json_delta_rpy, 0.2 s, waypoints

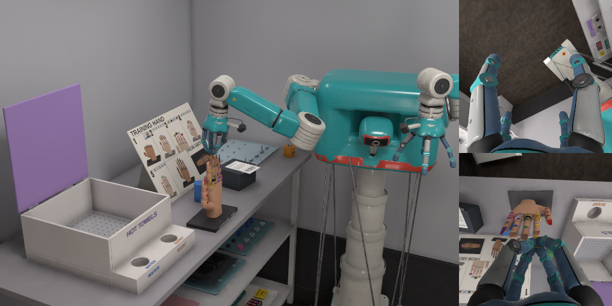R 363 -492 262, -4 -17 -98, 60 -79 11, 1, tips 0 -6 123, 8 0 124, 0 8 123, -7 0 123. L 488 148 348, 0 0 -100, 0 -100 0, 126, tips 0 73 123, 73 0 123, 0 -73 123, -73 0 123. Base. Camera 2011 64 921, -89 -27 -36, -29 96 0

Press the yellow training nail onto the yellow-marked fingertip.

{"right": {"position": {"x": -0.6, "y": -1.5, "z": -4.4}, "rotation": {"roll": 0.1, "pitch": 0.2, "yaw": -0.2}, "grip": 0.00, "thumb": {"thumb_x": 0.0, "thumb_y": 4.9, "thumb_z": -2.5}, "index": {"index_x": -7.3, "index_y": 0.0, "index_z": -4.3}, "middle": {"middle_x": 2.0, "middle_y": -8.0, "middle_z": -4.0}, "ring": {"ring_x": 7.0, "ring_y": 0.0, "ring_z": -3.5}}}
